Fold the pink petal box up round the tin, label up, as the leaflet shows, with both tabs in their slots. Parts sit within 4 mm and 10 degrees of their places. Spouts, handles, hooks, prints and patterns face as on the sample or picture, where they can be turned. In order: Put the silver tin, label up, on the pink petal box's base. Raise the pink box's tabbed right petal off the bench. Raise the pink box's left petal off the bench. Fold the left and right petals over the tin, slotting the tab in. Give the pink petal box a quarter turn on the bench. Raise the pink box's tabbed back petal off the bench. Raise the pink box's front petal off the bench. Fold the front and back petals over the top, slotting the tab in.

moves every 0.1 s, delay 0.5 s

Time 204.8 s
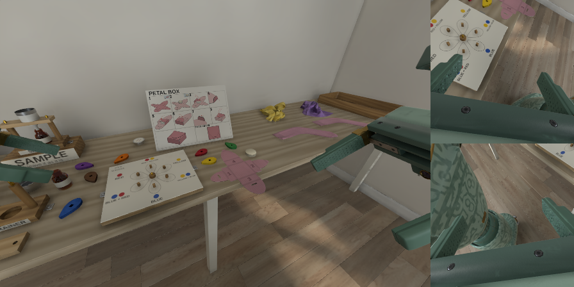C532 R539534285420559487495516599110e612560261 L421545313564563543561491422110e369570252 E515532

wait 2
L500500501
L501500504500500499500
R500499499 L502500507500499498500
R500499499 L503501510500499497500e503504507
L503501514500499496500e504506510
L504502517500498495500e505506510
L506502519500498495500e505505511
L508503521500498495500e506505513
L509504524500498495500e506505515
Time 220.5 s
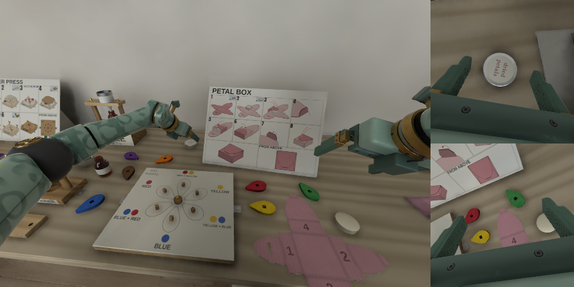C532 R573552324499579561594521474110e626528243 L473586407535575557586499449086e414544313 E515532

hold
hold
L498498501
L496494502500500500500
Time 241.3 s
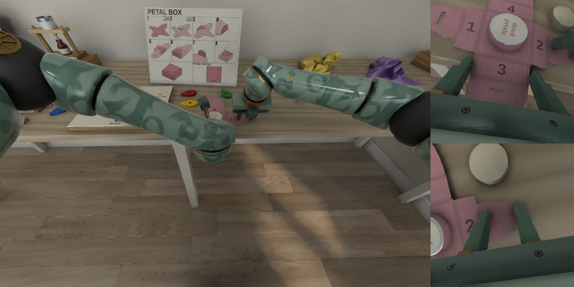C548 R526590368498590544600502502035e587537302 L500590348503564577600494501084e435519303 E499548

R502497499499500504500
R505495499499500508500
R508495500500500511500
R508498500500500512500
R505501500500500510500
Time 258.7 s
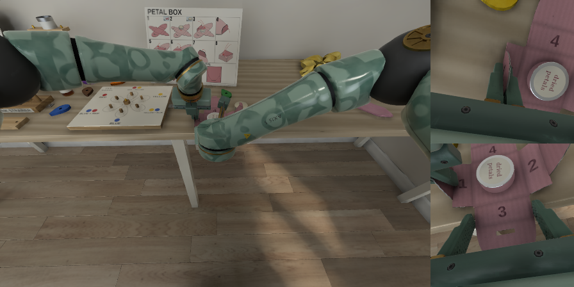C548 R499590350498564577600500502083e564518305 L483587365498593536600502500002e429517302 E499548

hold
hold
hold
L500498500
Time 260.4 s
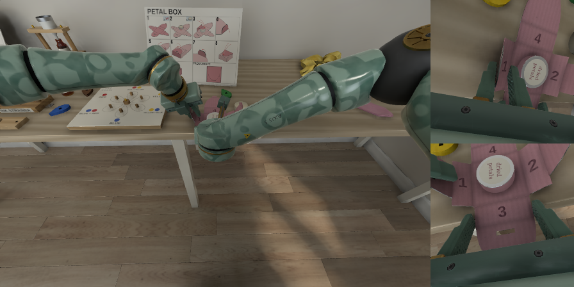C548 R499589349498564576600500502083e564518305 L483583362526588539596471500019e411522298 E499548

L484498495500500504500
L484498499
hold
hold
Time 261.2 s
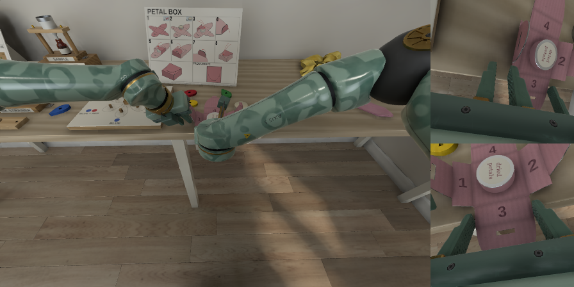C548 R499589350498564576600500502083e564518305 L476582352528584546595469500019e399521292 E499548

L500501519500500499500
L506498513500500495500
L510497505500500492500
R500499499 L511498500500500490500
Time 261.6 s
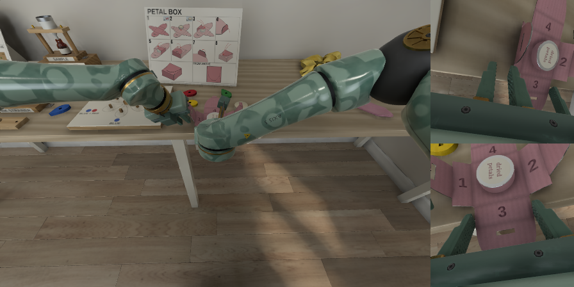C548 R499589350498564576600500502083e564518305 L476582353528584546595469500019e399521292 E499548

L513499499501500488500e495510498
L514500499501500488500
L514500499500500488500
L514501499500500487500
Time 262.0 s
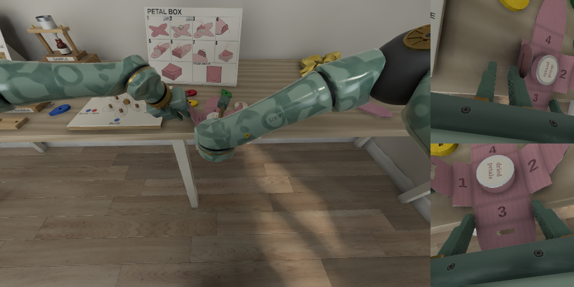C548 R499589349498564577600500502083e564518305 L476583360530584545594466500019e401524293 E499548

L513501500500500488500
L511501499500500493500
L509500499
L508500499
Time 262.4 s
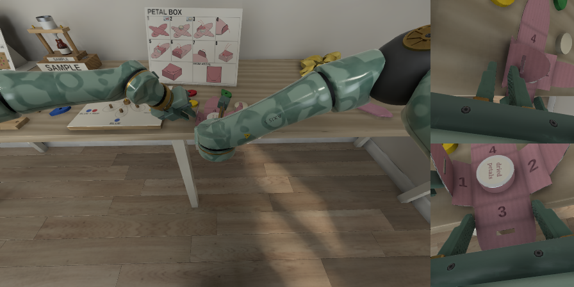C548 R499590350498564576600500502083e564518305 L481583360543578545588452500018e399528293 E499548

L506499499
L504499499
L504500499
hold
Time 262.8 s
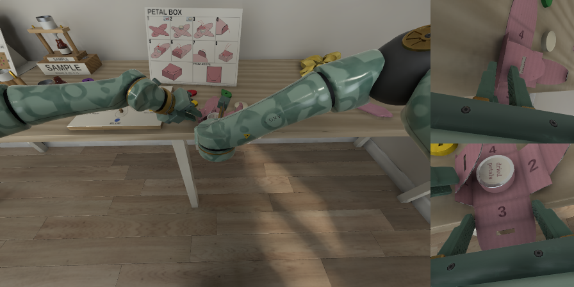C548 R499590350499565576600500502083e564518305 L486583360555571545579439500019e398534293 E499548

L502500500
L501500500
hold
hold
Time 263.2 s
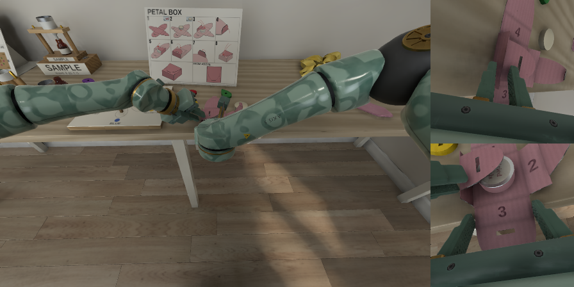C548 R499590350498565576600500502083e564518305 L489583360555570545579439500019e400534294 E499548

hold
hold
L500501499
hold
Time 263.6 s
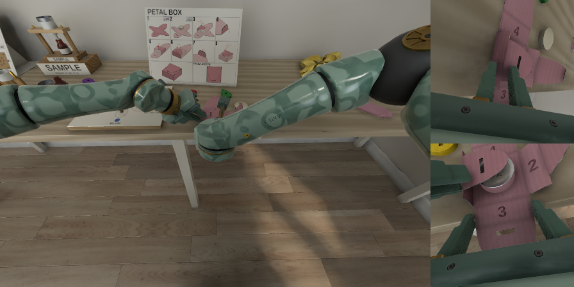C548 R499590350498564576600500502083e564518305 L490584360555570545579439500019e401534294 E499548

L501502499
L501502500
hold
hold
R500499499500500500512
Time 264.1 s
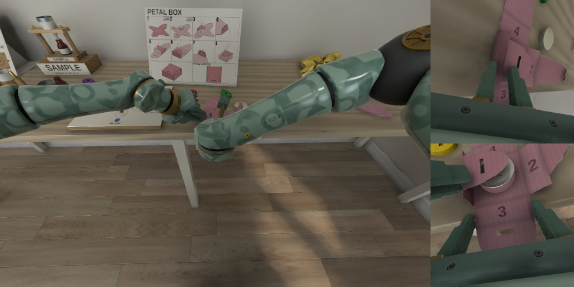C548 R499590350498564576600500502083e564518305 L490584360555570545579439500019e401535294 E499548

hold
hold
hold
R501497499
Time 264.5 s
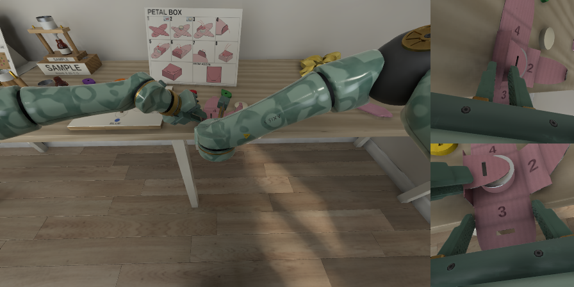C548 R499590350499565576600500502083e564518305 L490584360555570545579438500019e401535294 E499548

R501494497
R506489495500500501500
R514485494498499503500
R525484496496499507500
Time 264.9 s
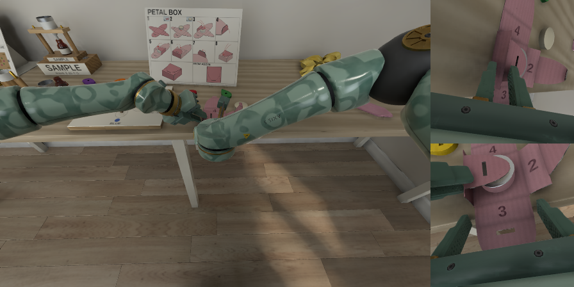C548 R499590350499565576600500502095e564518305 L490584360555570545579438500019e401535294 E499548

R535486499494500510500
R538489501493500510500e557500484
R534491501494500509500
R526492500495500507500
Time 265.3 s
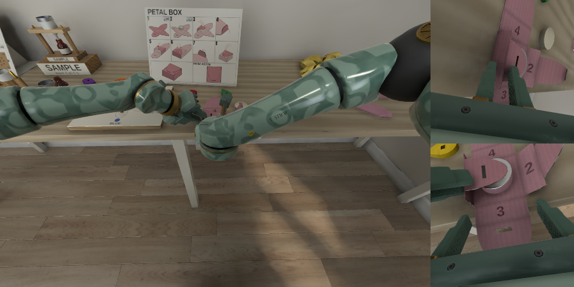C548 R501586348498565576600501502095e565517305 L490584360555570545579438500019e401535294 E499548

R518495500497500505500
R509497501
R503499500499500501500
hold
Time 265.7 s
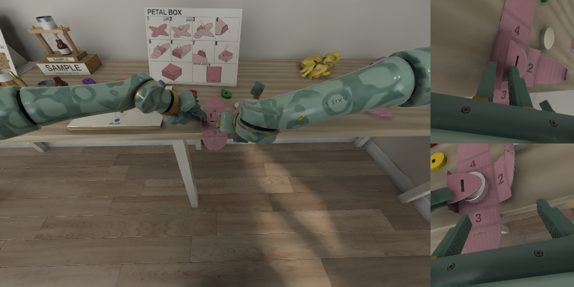C548 R515581348488570570599515502095e586515300 L490584360555570545579438500019e401535294 E499548

hold
R502501503499499501460
R504501506498499503460
R506502511495499505460
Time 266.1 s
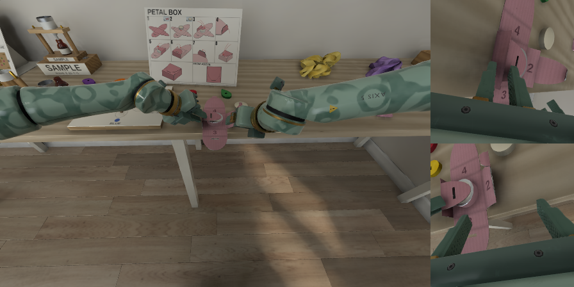C548 R522579348484572567598521501095e598517295 L490584360555570545579438500019e401535294 E499548

R507503514494498506469
R507503513495498506500
R505502508496499504500
R502500504498500502500
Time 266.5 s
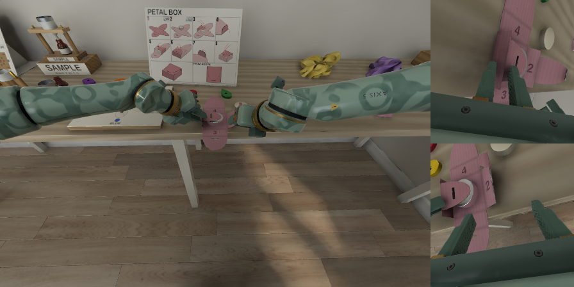C548 R523580349482573566597522502067e599517295 L490584360555570545579438500019e401535294 E499548

hold
hold
hold
R502500505
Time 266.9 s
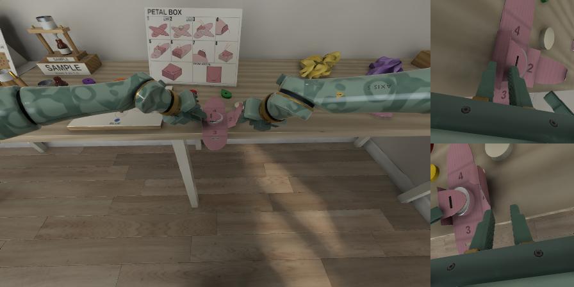C548 R525581354475576559595530502024e604521293 L490584360555570545579438500019e401535294 E499548

R503501511
R502501518e494499504
R500499522500500501500
R494497516500500504500
R488498505500500508500
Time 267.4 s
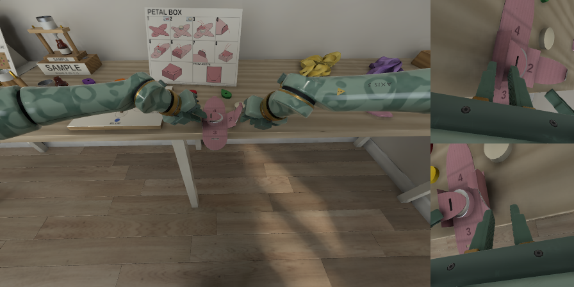C548 R526581355474577558595531501024e604522292 L490584360555570545579438500019e401535294 E499548

R486498500501500511500
R486499499501500512500
R486501499500500512500
R485502499500500512500
